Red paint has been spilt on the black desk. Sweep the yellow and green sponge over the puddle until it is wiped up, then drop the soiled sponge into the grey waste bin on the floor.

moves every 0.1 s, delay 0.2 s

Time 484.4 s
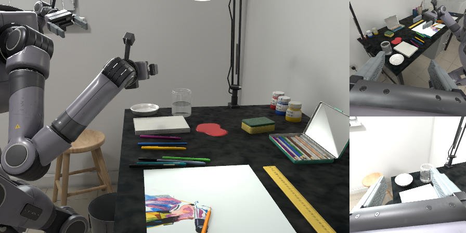C518 R472545507513515598599488488094e414581426 L405522586573532439432524431094e321562616

hold
R506502502499503501500
R517504505497507502500
R530507508494512503500
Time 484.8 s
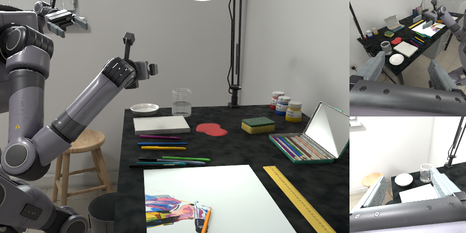C518 R472545507514515598599488488094e414581426 L405522586573532439432524431094e321562616

R542510510491516504500
R551513510488518505500
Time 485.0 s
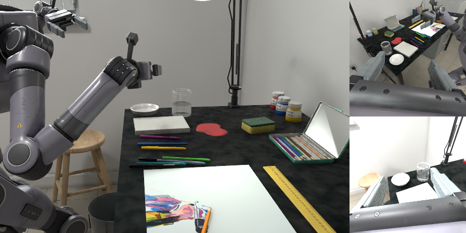C518 R477546508520518596598490482094e416581425 L405522586573532439432524431094e321562616

R556514508486519505500
R558514506486518505500
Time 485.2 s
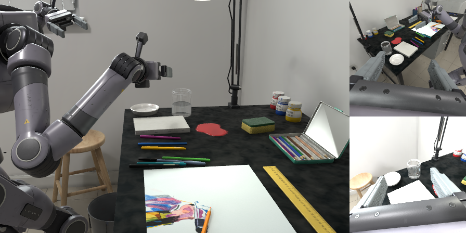C518 R486548510530526592595492471094e422577424 L405522586573532439432524431094e321562616

R558514504485517505500e548471505
R555514502486515505500e542488521
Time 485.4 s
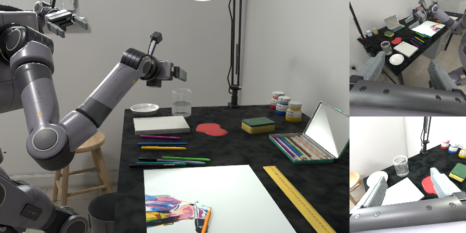C518 R498551512540536584591492460094e431572422 L405522586573532439432524431094e321562616

R548512500488513504500e534507536
R543511500490512504500e528513542
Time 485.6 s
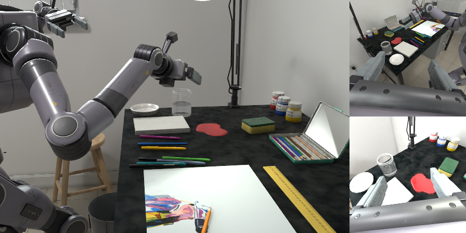C518 R510554513548546575586491451094e441566423 L405522586573532439432524431094e321562616

R546513500490513506500e528511547
R552515501490515507500e529506552
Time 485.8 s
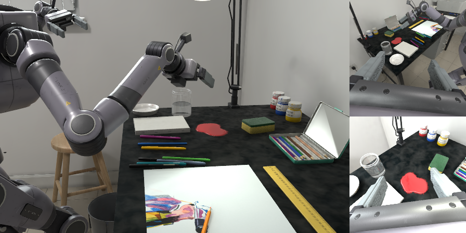C518 R519557513552553567582489444094e448567430 L405522586573532439432524431094e321562616

R555517502491518508500e527503559
R554518503492520509500e524499563
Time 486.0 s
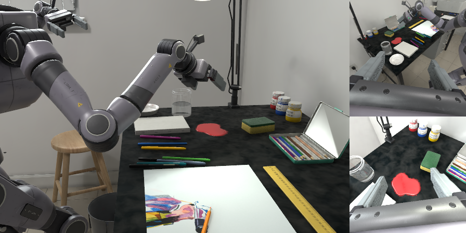C518 R529560513555560558577489437094e454569439 L405522586573532439432524431094e321562616

R551518505494522510500e520495567
R547518506497523510500e516489570
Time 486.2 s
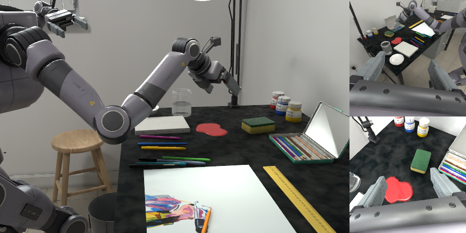C518 R541563513558567546569490428094e460569451 L405522586573532439432524431094e321562616

R541516507499522510500e512483567
R534515508501520510500e509476562
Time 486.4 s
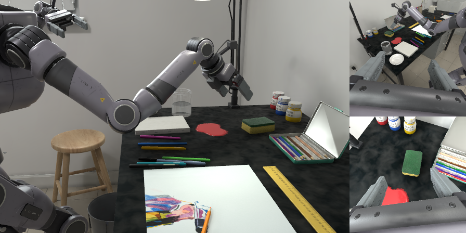C518 R552567514559573534557492419094e465568464 L405522586573532439432524431094e321562616

R524512508501516508500e506475549
R516509507501511506500e503477536
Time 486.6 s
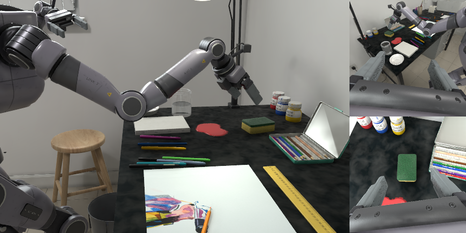C518 R560570515558577525545496411094e468565478 L405522586573532439432524431094e321562616

R509505504501506503500e502486520
Re500495508
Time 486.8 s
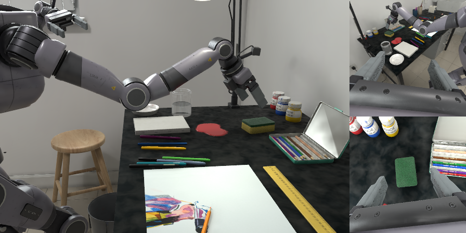C518 R565573517556581520536499407094e470559489 L405522586573532439432524431094e321562616

hold
hold
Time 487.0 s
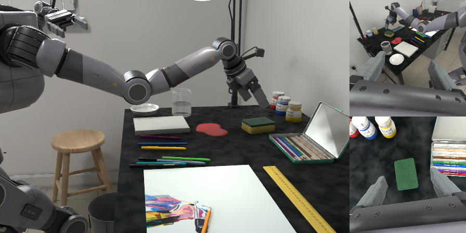C518 R566574518555582519533500405094e470556494 L405522586573532439432524431094e321562616

R503509503500500500487
R506517506500500499500e497500509
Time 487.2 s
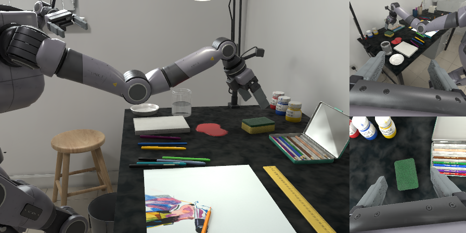C518 R566574518555581519532500405094e470555494 L405522586573532439432524431094e321562616

R508525509500499498500e495500513
R508528510501499498500e498499510
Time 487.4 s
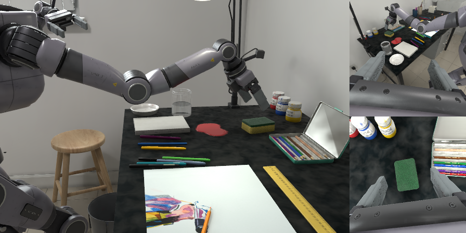C518 R567576518555581519532500405094e470555494 L405522586573532439432524431094e321562616

R508527507
R506524505500500499500
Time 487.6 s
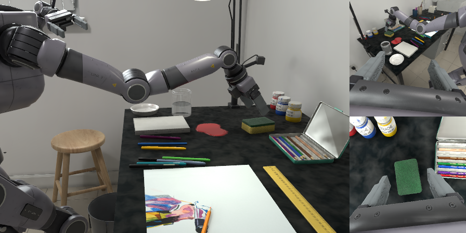C518 R569581521556581520533500406081e469555497 L405522586573532439432524431094e321562616

R504521503
R503518501
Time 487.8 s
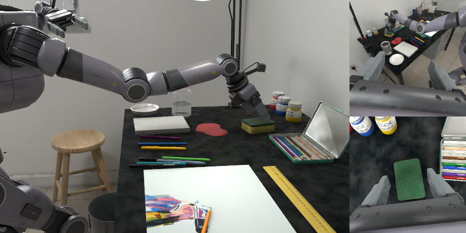C518 R570587522556580520533500406081e469555498 L405522586573532439432524431094e321562616

R502511500
hold
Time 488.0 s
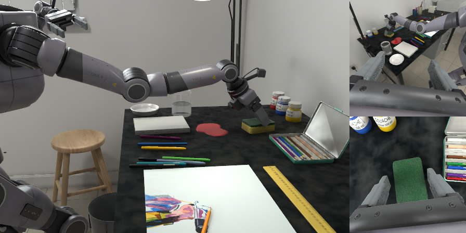C518 R571591523557580520533500406081e469555497 L405522586573532439432524431094e321562616

hold
hold
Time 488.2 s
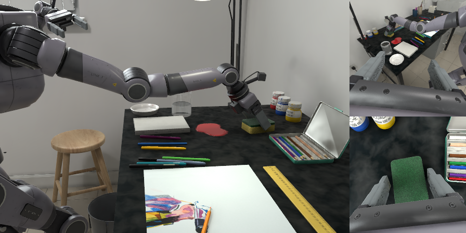C518 R571593523557580520533500406081e470554497 L405522586573532439432524431094e321562616

R501501500500500500460
R502502500
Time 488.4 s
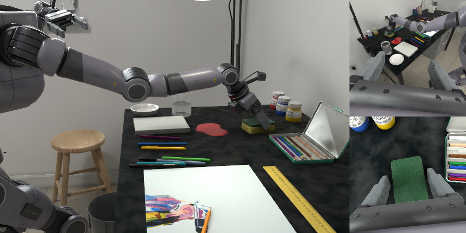C518 R571593523557580520533500406081e470554497 L405522586573532439432524431094e321562616

hold
R500501500
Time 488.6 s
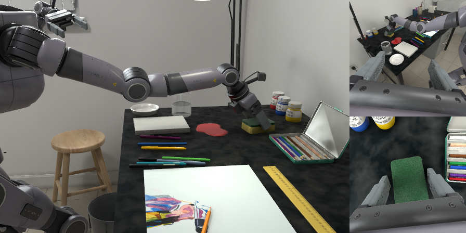C518 R572593523557580520533500406081e470554497 L405522586573532439432524431094e321562616

hold
hold
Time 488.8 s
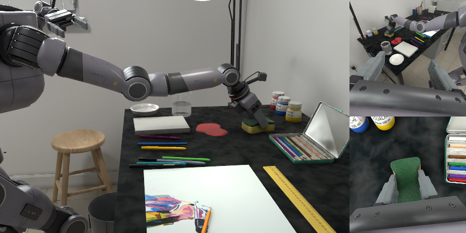C518 R572593523557580520533500406043e470553497 L405522586573532439432524431094e321562616

hold
R499501500
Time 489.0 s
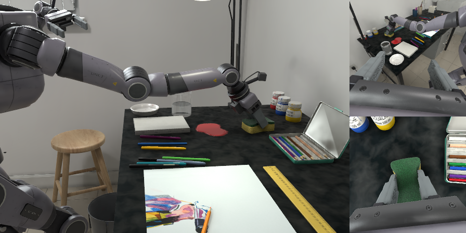C518 R572593523557580520533500406043e470554497 L405522586573532439432524431094e321562616

R499493501
R497484502
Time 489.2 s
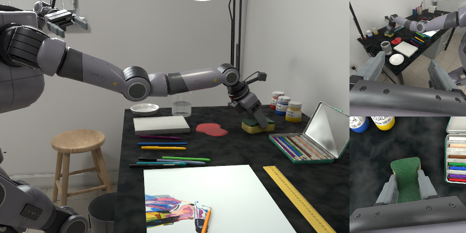C518 R572593523557580520533500406043e470554497 L405522586573532439432524431094e321562616

R490480504
R480483506500501500500e483518518
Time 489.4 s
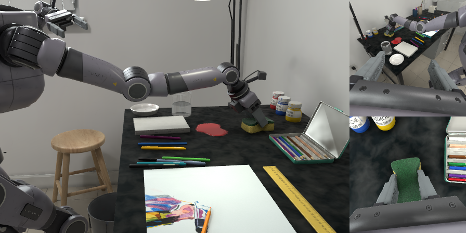C518 R571591523557580520533500406043e470554497 L405522586573532439432524431094e321562616

R468492510500502500500e472525530
R460498512500503500500e463524537
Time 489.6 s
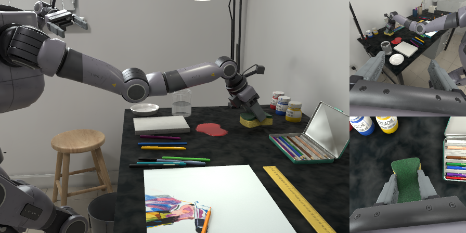C518 R569587524557580520533500406043e469555498 L405522586573532439432524431094e321562616

R456502513500504500500e458519540
R455502512500504500500e455511542
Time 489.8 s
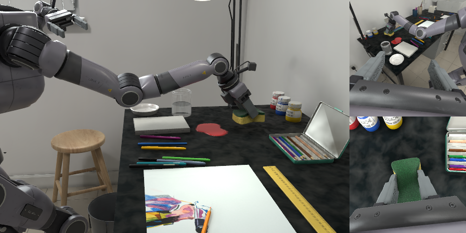C518 R562586526557580519532500405043e463560504 L405522586573532439432524431094e321562616

R454502513500504501500e453505541
R454502513499504501500e455505532
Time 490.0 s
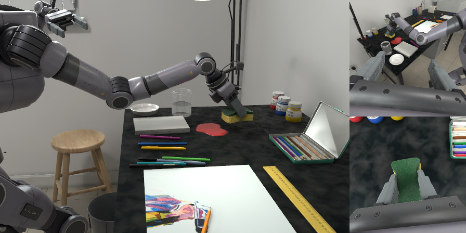C518 R552586528558579518529500404043e455565512 L405522586573532439432524431094e321562616

R457502512499503500500e458507522
R461502511500503500500e463509514
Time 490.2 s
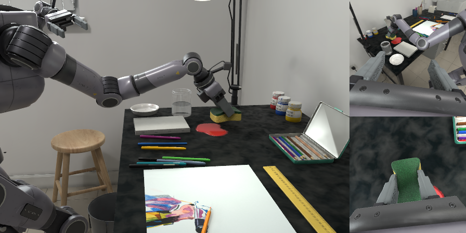C518 R543586531558580516526501404043e445566521 L405522586573532439432524431094e321562616

R469501509e472510506
R477501507e481508502
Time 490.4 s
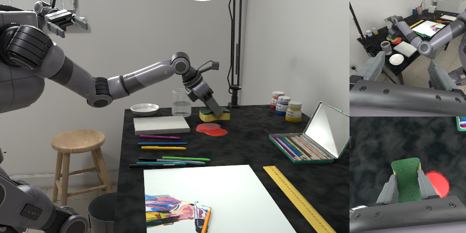C518 R534587533559580515524500403043e436568526 L405522586573532439432524431094e321562616

R488501504500501500500e490504501
R496500502
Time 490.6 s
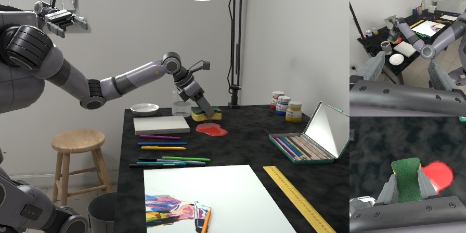C518 R528587535559580514523500403043e430570528 L405522586573532439432524431094e321562616

hold
hold
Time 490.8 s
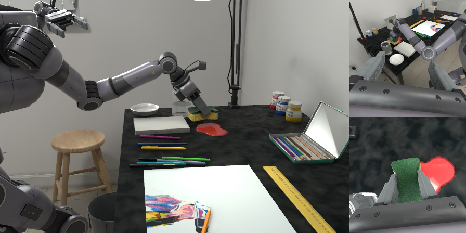C518 R526587536559580514522500402043e427571528 L405522586573532439432524431094e321562616

R500509507e500505495
R499517512e499511490
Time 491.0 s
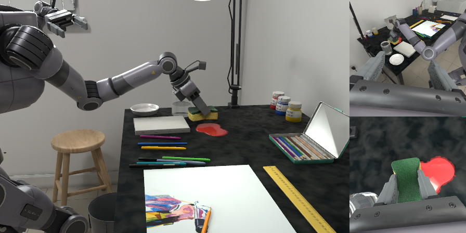C518 R526587536559580514522500402043e427571528 L405522586573532439432524431094e321562616

R499521510e497511491
R500517503500500500500e497507494
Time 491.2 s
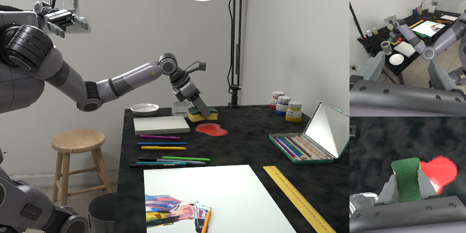C518 R526589538559580514522500402043e427572527 L405522586573532439432524431094e321562616

R500510498
R500506494499500500500
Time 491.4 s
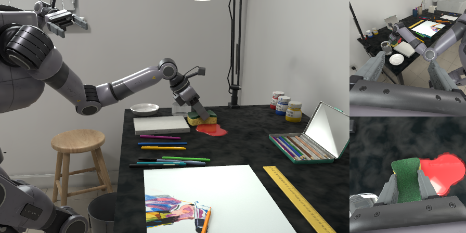C518 R526593539559580514522500402043e426574525 L405522586573532439432524431094e321562616

R501503489493500499500
R502500485486500498500
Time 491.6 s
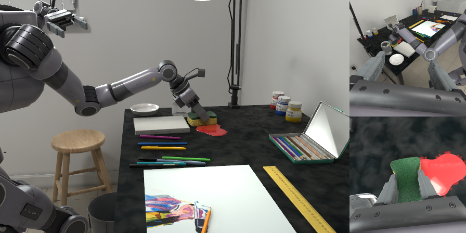C518 R526594539559579514522500402043e426575525 L404522586573532439432524431094e321562616

R503499479484500497500
R505499474486500497500
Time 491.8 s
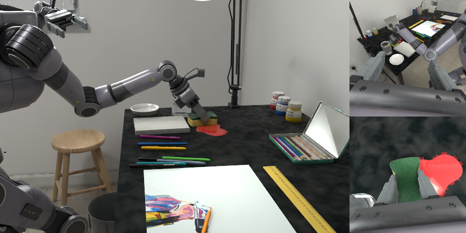C518 R526594537560579509522494403043e425575524 L405522586573532439432524431094e321562616

R505500470491500499500
R504500470496500500500
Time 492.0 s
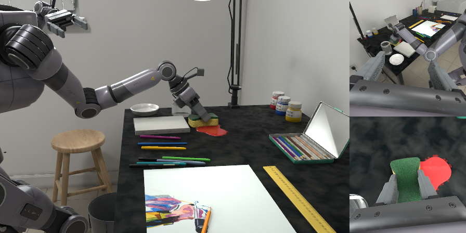C518 R527593533562578500522483404043e426576523 L405522586573532439432524431094e321562616

R504501469e503504495
R504502469e503504494
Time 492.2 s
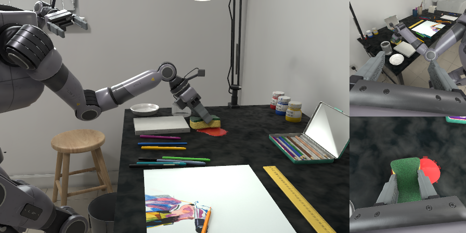C518 R528593527563578497522478405043e426577521 L405522586573532439432524431094e321562616

R502501470e504505492
R501502470500500501500e505506490
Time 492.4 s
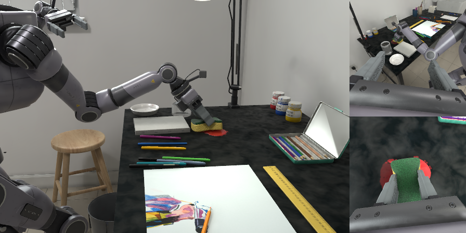C518 R528593521563578497522478405043e427578520 L405522586573532439432524431094e321562616

R501503473506500502500
R503503478513501504500
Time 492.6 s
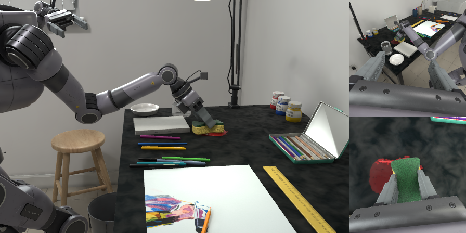C518 R529593515563578497522478405043e428579519 L405522586573532439432524431094e321562616

R505493483515501504500
R508485488513500503500
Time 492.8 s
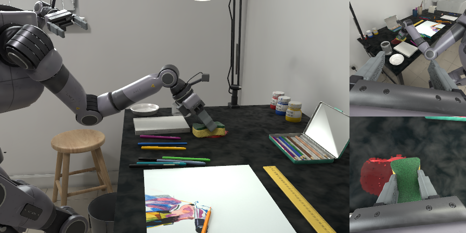C518 R529594510562579501522484404043e429580517 L405522586573532439432524431094e321562616

R518489486507500502500
R526500482
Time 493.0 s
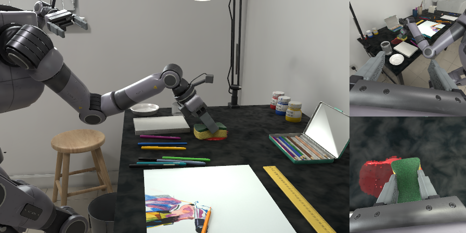C518 R530592506559580510522496403043e433579516 L405522586573532439432524431094e321562616

R521512485
R510517492
